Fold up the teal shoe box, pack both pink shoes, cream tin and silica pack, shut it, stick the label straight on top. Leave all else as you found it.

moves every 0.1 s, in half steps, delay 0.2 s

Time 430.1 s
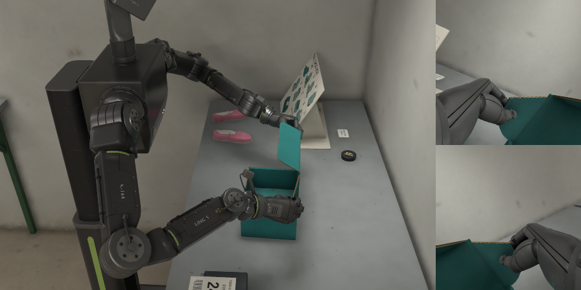C532 R544704502553540575582500442000t513531604i517541604m504543604r490545602l477546592e444681434 L554704582531540414406500466000t512468605i514458605m503455604r489454603l477461592e469673665

R462502546513552487500 L452504463483446489500t503482493i502514494m500503499
R473502552513554487500e460598644 L460504457484446488500e439614393
R482502557511552486500e473584653 L466504449484448488500
R491502558509550484500e487566651 L476502446489452489500i500513495m500501500r501500500
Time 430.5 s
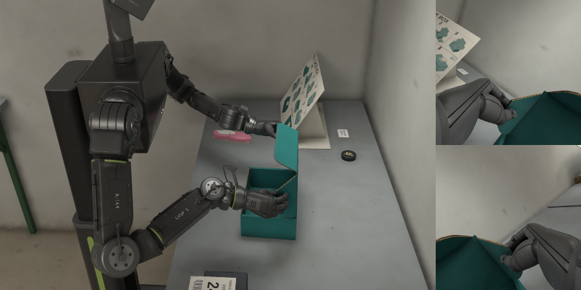C532 R537704507576530557560500420000t513532603i517543605m504543604r490543602l478544592e434699450 L546704578559530425421500439000t512467604i516457606m503456604r489457602l477461592e455691656

R497502556507544485500 L484500445490456490500
R504500551506534489500t500513495i500491497m500495498l499500500 L492498451493464490500
R507498543504524491500 L497498455493474492500t498482493i497515494m501505498
R507498533502514494500 L500498464496486495500
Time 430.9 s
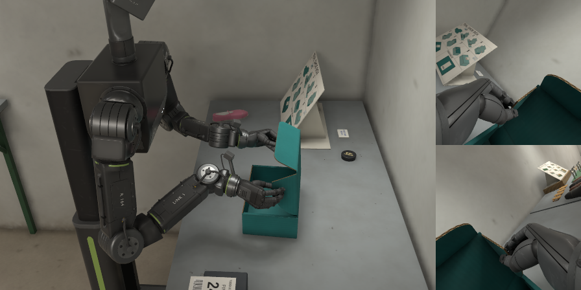C532 R536704515592521532533500406001t514532603i517545605m503545605r490543602l478544592e431712476 L543705571580521444443500418002t516468605i520453607m503454605r490457601l477461592e447707635

Rt499512496r500499500 Lt496481493i495517494
R503498515501498498500 L497498485
Ri499486495m501489495l500499500
hold
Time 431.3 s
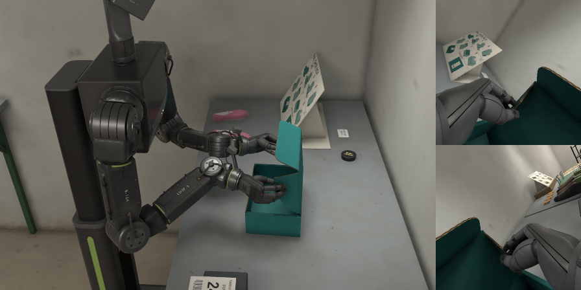C532 R537704519596517522522499403003t514532603i517548607m503548606r490544602l477544592e432714488 L544704567587518453453500412007t516470605i520450608m504450606r490457601l477461592e446712622

R500500507
R497500500502490501500t499507498i500492497m501493497 L497500498500510500500t499488496i501513496m500505498
R493500487499480504500t500501500i501499500m500499500r500499500l500501500 L496500512500520503500t500498500i500502500m500501500
R489498474498470509500t500499500i501501500m500501500r500501500 L497498528504530508500t500501500i500499500m500499500r500499500l500499500
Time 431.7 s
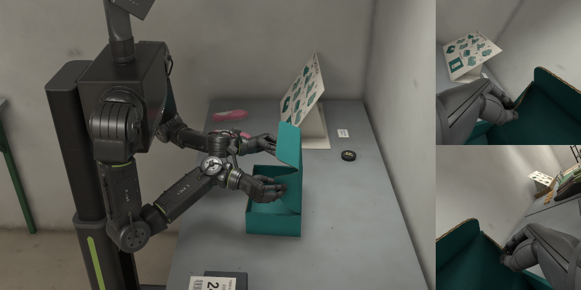C532 R537704519596517522523500403003t514532604i516548606m503548606r490544603l477543592e433714488 L543704567587518453452500412008t513470606i516450607m503450606r490457601l477461592e446712621

R489496461496464512500t500499500i500502500m500502500r500502500l500503500 L500496540507536510500t500502500i499499500m500498500r500498500l500498500
R490496454495466514500t500498500i500502500m500503500r500503500l500503500e494468390 L502494547509534512500t500502500i499498500m500497500r500497500l500497500e520444611
R489496451493470515500t500497500i500503500m500504500r500503500l500504500 L501494548511530511500t501503500i499494501m500496500r500496500l500497500
R481496453492476514500t500492500i500509499m500508500r500513501l500510500 L494494551511524511500t500506499i499494498m500493499r500492500l499491500
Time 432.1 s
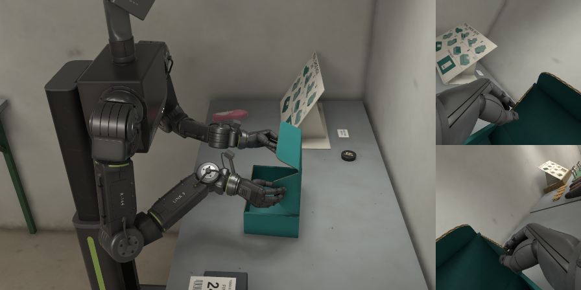C532 R536704514590523538539500408006t514531604i517550607m503549606r489546603l477545592e430712477 L543705572577523440438500421010t513472606i517449607m503449606r490456601l477459592e447708633

R464494452492486514500t499486501i500513499m500512500r500514499l499514500 L476496555511514511500t500509499i500488497m500490499r500491500l499484501
R448496455492496514500t499485501i500513499m500512500r501511499l500517500 L461496554511504511500t499513499i501487498m500487499r500488501l500479500
R442496463492504514500t499490500r500508499l500512500 L453496548511496511500t499510499i502490499m500492499r500490501l500483500
R451498475493508512500i501503500r500506500l501508500e474482478 L460496535510494510500m500497500r499490500l501490499e486466535
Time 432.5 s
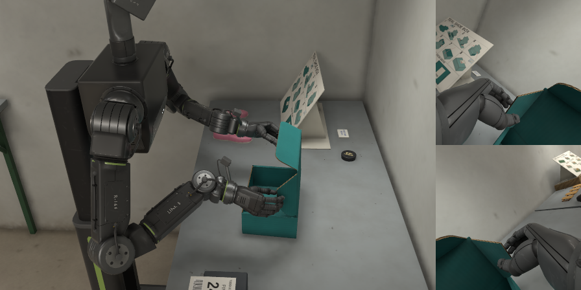C532 R531704506582533548550500414025t513521604i517559606m503559606r489558603l476557592e428705460 L541704581566533433429500430025t513478605i516442606m503440606r490447601l476448592e449697650

R471500488r500504500l500503500 L477498520507494508500t500502500i501500500l500495500
R488500496
L499500502r500498500l500499500
R498500499
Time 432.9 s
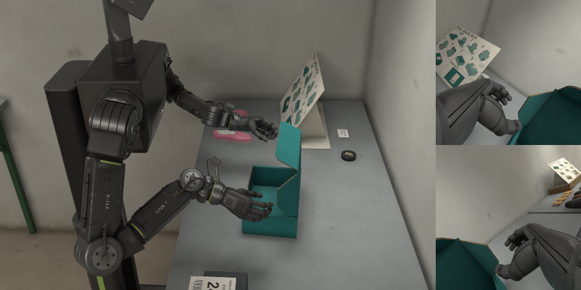C532 R524704502581540544548500412037t513514604i518565606m503564606r490565602l477567592e423701454 L535704587566540437431500428039t512486604i518435605m503435605r489436602l477433592e445690658

hold
R507498488 L493500502506506502500t500504500i500496500m500496500r500496500l500496500
R526498459 L485502506519522512500t500509500i500491500m500491500r500490500l501493500
R547500432 L479504511530536520500t500513500i500487500m500487500r500487500l501490499
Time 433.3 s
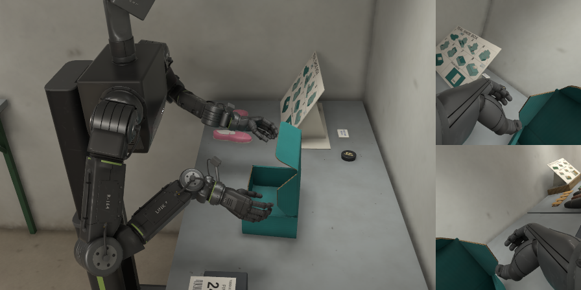C532 R524704502581540544547500412038t513514604i518565606m503564606r490565602l477567592e423701454 L535704587566541437431500428039t512486605i518435606m503435606r489435602l477433592e445690658

R557500415 L477506513536546525500
R552498422e527464452 L476508515537552524500l500495499
R532496449 L478510516537556521500r500498500l499497499
L479510517535558517500
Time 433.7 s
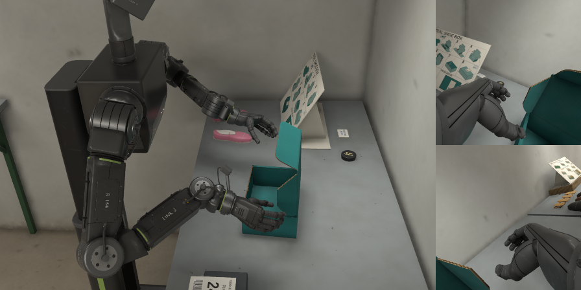C532 R532704491580540544548500412038t513514604i518565606m503564606r490565602l477567592e426697449 L531706589546559434417502445064t512499605i518423606m503422606r489422602l478423591e450679666

L484510518531560512500
L487510517531560506500
R497500500 L491510518529560502500
L495510516527558498500
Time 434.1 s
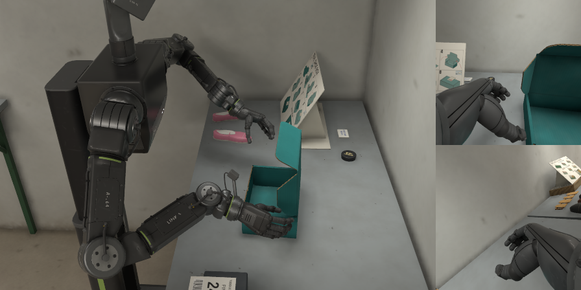C532 R535704486581540544547500412038t513514604i518565606m503565606r490565602l477567592e428694444 L527709592516576437402502478066t512500605i518422606m503421605r489421602l477420590e456660674

L496508515525554494500
L497508513523550493500
L496508515522548491500
L498510516521546489500
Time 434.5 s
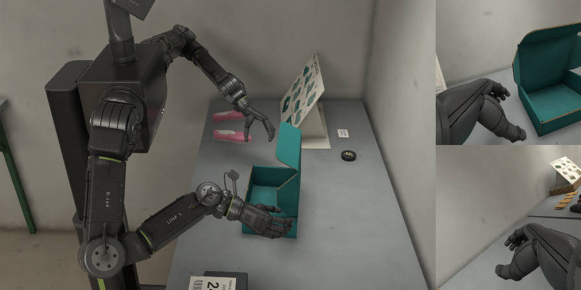C532 R535704486581540543547500412038t513514604i518565606m503565606r490565602l477567592e428694444 L526711595497586449401505513066t512500605i518422606m503421605r489421602l477420590e458652676

L498510516521548489500
L498510516523550487500
L498510519523552487500
L499512522524556485500
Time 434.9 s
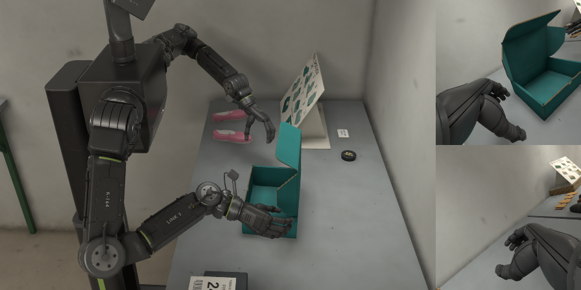C532 R535704486581540543547500412038t513514604i518565606m503565606r490565602l477567592e428694444 L526714598490592463409507542066t512500605i518422606m503421605r489421602l477420590e460650676

L498512526524560485500
L495512529522562484500
L493512535521564483500
L490512543518564483500
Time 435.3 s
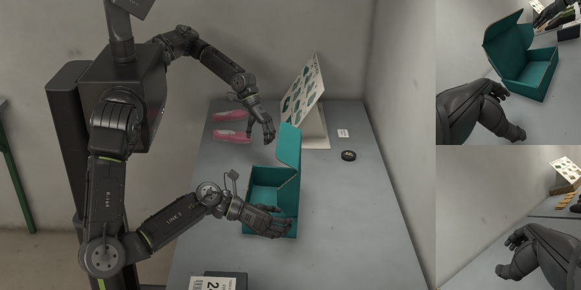C532 R535704486581540543547500412038t513514604i518565606m503565606r490565602l477567592e428694444 L526716603488597480430506571066t512500605i518422606m503421605r489421602l477420590e462651675

L487514550514566485500
L483514558508568486500
L479512564501568488500
L476512570494566488500
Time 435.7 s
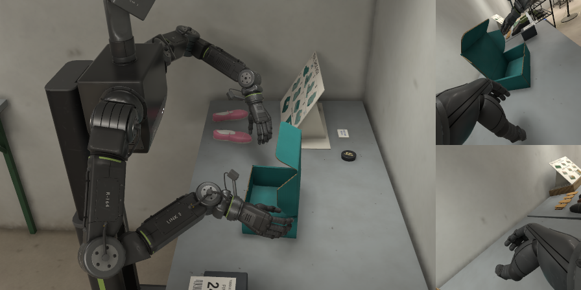C532 R535704486581540543547500412038t513514604i518565606m503565606r490565602l477567592e428694444 L524719612493600494464503593066t512500605i518422606m503421605r489421602l477420590e463652675

L470510575486566489500
L472508569484556491500
L480504545489536494500
hold
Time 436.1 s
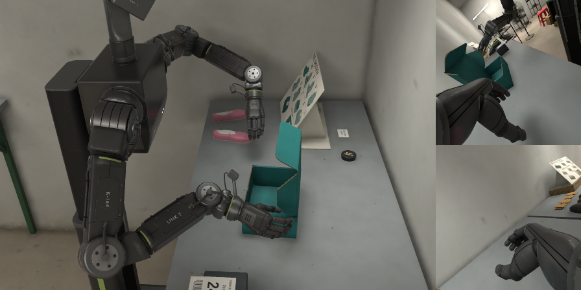C532 R535704486581540543547500412038t513514604i518565606m503565606r490565602l477567592e428694444 L520721624497600491504509599066t512500605i518422606m503421605r489421602l477420590e462652675

hold
L498500499500500500500
hold
hold
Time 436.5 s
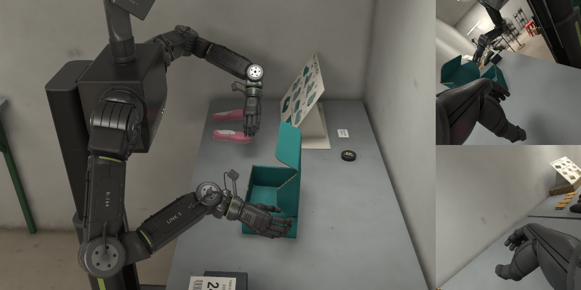C532 R535704486581540543547500412038t513514604i518565606m503565606r490565602l477567592e428694444 L519721628498599488515512598066t512500605i518422606m503421605r489421602l477420590e461652675

hold
B498502499
B492508496
R497498500 B484519492
B475529489
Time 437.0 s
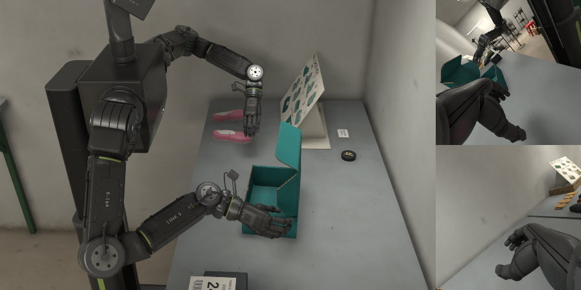C532 R535704486581540543547500412038t513514604i518565606m503565606r490565602l477567592e427694445 L519721628498599488515513598066t512500605i518422606m503421605r489421602l477420590e461652675

B467537486
B462542483
B461544482
B463543483
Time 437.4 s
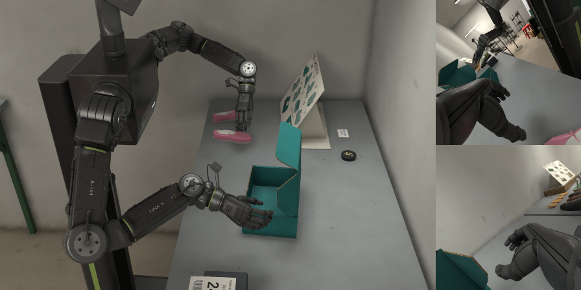C532 R521704497582540540544500410038t513514604i518565606m503565606r490565602l477567592e415694457 L510721639498599488519513597066t512500605i518422606m503421605r489421602l477420590e456651687

B467538485
B474530487
B482521491
L500498493 B491510496
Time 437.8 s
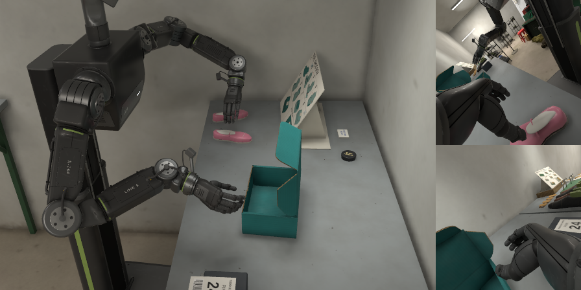C532 R504704512584540536539500408038t513514604i518565606m503565606r490565602l477567592e396694477 L501721655497599487524513596066t512500605i518422606m503421605r489421602l477420590e449652704

hold
hold
hold
hold
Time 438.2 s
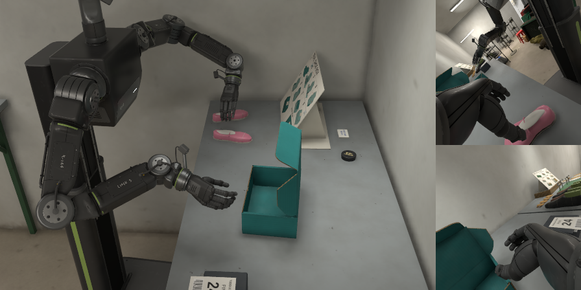C532 R501704514585540535538500408038t513514604i518565606m503565606r490565602l477567592e390694483 L499721657497599488525513596066t512500605i518422606m503421605r489421602l477420590e447652710

hold
hold
hold
hold
